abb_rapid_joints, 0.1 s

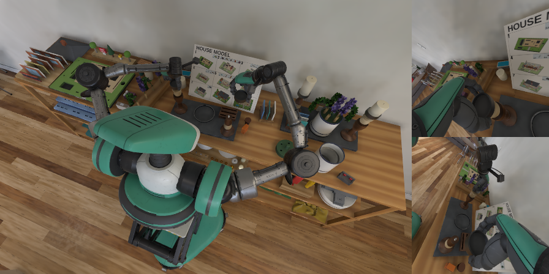R joints 117 57 -71 98 118 -84 -22, 489 -166 1104, 0 0 -100, 34 94 0, 54, tips 15 8 125, 24 76 125, 6 77 125, -11 43 56, -22 42 51. L joints 139 40 -108 109 83 -102 111, 522 174 1023, 0 0 -100, -65 -76 0, 54, tips 15 -10 124, 24 -78 125, 6 -79 125, -10 -42 56, -22 -42 51. Torso joints 172. Base. Camera -127 -265 1815, 45 20 -87, 37 -93 -2
T_ROB_R: MoveAbsJ [116.6,57.3,-71.2,97.9,117.6,-84.3,-21.6], vmax, fine, tool0;
T_ROB_R: g_MoveTo 53.7;
T_ROB_R: Set_thumb [15.2,7.6,124.6];
T_ROB_R: Set_index [23.8,76.0,125.2];
T_ROB_R: Set_middle [6.4,76.5,124.7];
T_ROB_R: Set_ring [-10.6,43.1,56.1];
T_ROB_R: Set_little [-22.1,41.9,51.1];
T_ROB_L: MoveAbsJ [139.0,39.9,-108.4,108.7,83.3,-101.7,110.6], vmax, fine, tool0;
T_ROB_L: g_MoveTo 53.7;
T_ROB_L: Set_thumb [14.7,-10.1,124.2];
T_ROB_L: Set_index [24.0,-78.4,125.3];
T_ROB_L: Set_middle [6.2,-79.2,125.3];
T_ROB_L: Set_ring [-10.4,-42.4,56.0];
T_ROB_L: Set_little [-22.0,-42.3,50.9];
Set_torso [171.6];
Set_base [0.0,0.0,0.0];

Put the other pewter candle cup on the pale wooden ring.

T_ROB_R: MoveAbsJ [114.1,54.6,-71.8,95.3,119.2,-84.2,-29.2], vmax, fine, tool0;
T_ROB_R: g_MoveTo 38.6;
T_ROB_R: Set_thumb [16.3,23.7,123.5];
T_ROB_R: Set_index [22.7,66.5,123.5];
T_ROB_R: Set_middle [6.5,71.1,123.9];
T_ROB_R: Set_ring [-10.8,43.3,55.9];
T_ROB_R: Set_little [-21.7,42.0,51.1];
T_ROB_L: MoveAbsJ [139.1,39.9,-108.2,108.6,83.4,-101.7,110.5], vmax, fine, tool0;
T_ROB_L: g_MoveTo 38.9;
T_ROB_L: Set_thumb [16.0,-25.2,122.8];
T_ROB_L: Set_index [22.8,-70.2,124.4];
T_ROB_L: Set_middle [6.2,-71.9,124.0];
T_ROB_L: Set_ring [-10.6,-42.6,55.9];
T_ROB_L: Set_little [-21.6,-42.3,50.8];
